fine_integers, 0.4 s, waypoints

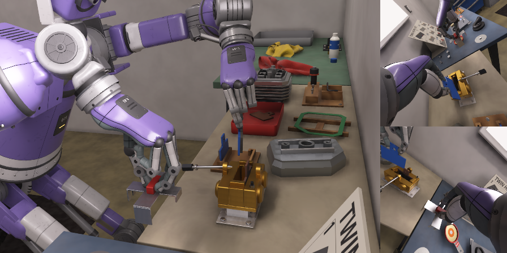R 454 -358 149, 0 0 -100, 100 -4 0, 7, tips 15 36 124, 23 58 125, 6 58 125, -10 43 56. L 547 -143 169, 12 3 -99, -16 99 1, 9, tips 15 -30 124, 15 -64 125, 7 -46 62, -10 -43 56. Base. Camera 664 -815 431, -28 88 -37, 96 28 -7
45365,-35762,14876,22687,21729,-13,733,1515,3607,12387,2342,5839,12494,629,5841,12544,-994,4309,5569,54745,-14329,16925,-2389,30068,251,937,1527,-3015,12398,1515,-6353,12508,658,-4551,6247,-987,-4274,5556,0,0,0

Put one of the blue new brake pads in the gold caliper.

45355,-35780,14891,22688,21734,-2,0,1478,4911,11916,2256,5291,12305,566,5069,12170,-990,4227,5638,54831,-17664,14844,565,30037,39,0,1689,-4705,11805,1813,-4702,11984,656,-4554,6241,-984,-4236,5588,-11,2,0
